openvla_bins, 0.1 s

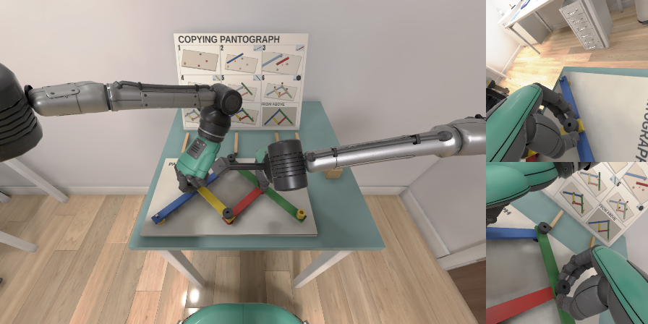R 50 50 502, 0 64 77, 0 -77 64, 18, tips 14 30 124, 24 63 126, 6 62 125, -10 43 56, -22 42 51. L -117 50 504, 0 65 76, 65 -58 49, 17, tips 15 -30 124, 24 -63 126, 6 -62 124, -10 -43 56, -22 -42 51. Base. Head 0 40. Camera 474, 0 -64 -76

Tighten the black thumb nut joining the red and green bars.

128 128 128 128 126 126 53 128 127 128 128 128 128 128 129 128 128 128 128 128 128 128 128 128 128 128 126 126 50 128 129 128 128 128 128 128 127 128 128 128 128 128 128 128 128 128 128 128 128
